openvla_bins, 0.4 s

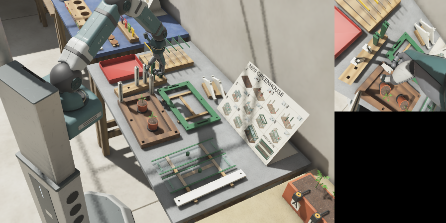R -90 -196 1774, -59 74 31, 68 25 69, 20, tips 25 32 125, 22 65 94, 5 68 99. Base. Camera 1233, 5 -73 -68

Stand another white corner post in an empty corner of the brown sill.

113 108 117 133 73 79 53 128 128 128 128 128 128 128 128 128 128 128 128
